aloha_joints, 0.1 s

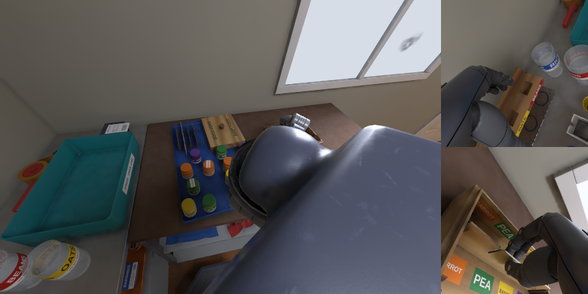R joints 92 41 -10 56 22 -47 -48, 154 -837 60, -17 -37 -91, 67 -72 16, 3, tips 13 40 124, 23 56 125, 6 59 125, -10 43 56, -22 41 51. L joints 78 83 -52 112 74 -98 32, 429 355 346, 0 0 -100, -99 -15 0, 96, tips 15 12 123, 21 -106 124, 4 -106 125, -13 -107 122, -28 -104 102. Torso joints 621. Base. Head -56 47. Camera 77 -67 662, 38 -56 -73, -83 -56 0
[1.356, 1.442, -0.902, 1.947, 1.284, -1.716, 0.564, 1.00, 0.015, 0.012, 0.123, 0.021, -0.106, 0.124, 0.004, -0.106, 0.125, -0.013, -0.107, 0.122, -0.028, -0.104, 0.102, 1.612, 0.723, -0.174, 0.969, 0.378, -0.828, -0.835, 0.03, 0.013, 0.040, 0.124, 0.023, 0.056, 0.125, 0.006, 0.059, 0.125, -0.010, 0.043, 0.056, -0.022, 0.041, 0.051, 0.621, 0.000, 0.000, 0.000, -0.975, 0.824]

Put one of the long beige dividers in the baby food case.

[1.356, 1.442, -0.902, 1.947, 1.285, -1.717, 0.564, 1.00, 0.015, 0.012, 0.123, 0.021, -0.106, 0.124, 0.004, -0.106, 0.125, -0.013, -0.107, 0.122, -0.028, -0.104, 0.102, 1.612, 0.723, -0.174, 0.969, 0.379, -0.828, -0.835, 0.10, 0.013, 0.036, 0.124, 0.023, 0.059, 0.125, 0.006, 0.061, 0.125, -0.010, 0.043, 0.056, -0.022, 0.041, 0.052, 0.621, 0.000, 0.000, 0.000, -0.975, 0.824]
